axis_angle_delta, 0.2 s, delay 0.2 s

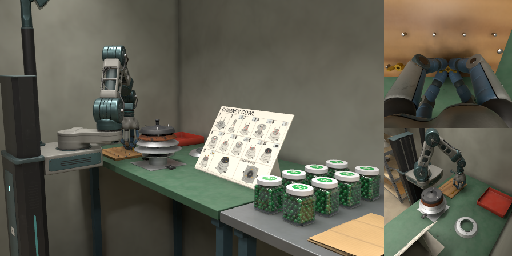R 405 114 30, 0 0 -100, 73 68 0, 10, tips 0 -14 158, 15 0 158, 0 15 157, -15 0 158. Base. Camera -610 -1707 437, 61 78 -15, 78 -62 -1

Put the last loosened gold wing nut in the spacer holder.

position: 0.0 0.0 0.0; rotation: 0.73 -0.63 0.26 0.1; gripper: 2.5; thumb: 0.0 -0.9 0.0; index: 0.9 0.0 0.0; middle: 0.0 0.8 0.0; ring: -0.8 0.0 0.0
base: 0.0 0.0 0.0
